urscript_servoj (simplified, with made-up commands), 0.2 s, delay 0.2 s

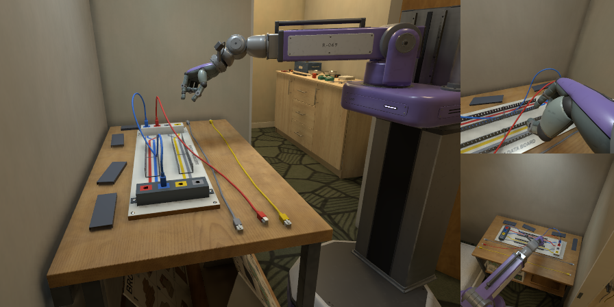R joints 30 89 14 20 -41 21, 648 -259 172, 45 34 -83, 65 -76 4, 10, tips 15 27 122, 15 67 122, 6 36 87, -9 31 78, -18 32 70. Torso joints 689. Base. Camera 941 727 349, -38 -86 -35, -91 41 0
servoj([0.5316, 1.5456, 0.014, 0.3428, -0.7112, 0.3612])
rq_move(228)
set_thumb([0.015, 0.027, 0.122])
set_index([0.015, 0.067, 0.122])
set_middle([0.006, 0.036, 0.087])
set_ring([-0.009, 0.031, 0.078])
set_little([-0.018, 0.032, 0.070])
set_torso([0.689])
set_base([0.000, 0.000, 0.0000])

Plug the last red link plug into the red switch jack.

servoj([0.3938, 1.5316, 0.015, 0.4373, -0.7147, 0.2342])
set_index([0.015, 0.068, 0.123])
set_ring([-0.009, 0.031, 0.077])
set_little([-0.018, 0.032, 0.071])
